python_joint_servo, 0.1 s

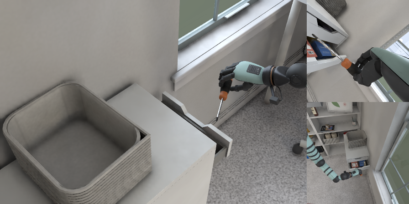R joints 50 -3 77 -62 -18 -27, 416 -105 156, 49 3 -87, 79 41 46, 23, tips 13 35 123, 23 73 125, 5 73 125, -13 67 122, -32 68 109. Torso joints 408. Camera -56 662 1011, 51 -46 -73, -68 -73 -2
arm.servo_j([0.880, -0.054, 1.344, -1.082, -0.309, -0.470])
arm.gripper.move(0.023)
arm.move_thumb(0.013, 0.035, 0.123)
arm.move_index(0.023, 0.073, 0.125)
arm.move_middle(0.005, 0.073, 0.125)
arm.move_ring(-0.013, 0.067, 0.122)
arm.move_little(-0.032, 0.068, 0.109)
torso.move(0.408)

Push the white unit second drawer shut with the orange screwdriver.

arm.servo_j([0.935, -0.051, 1.231, -0.965, -0.223, -0.550])
arm.gripper.move(0.008)
arm.move_thumb(0.022, 0.072, 0.103)
arm.move_index(0.021, 0.048, 0.117)
arm.move_middle(0.005, 0.056, 0.119)
arm.move_little(-0.033, 0.068, 0.110)
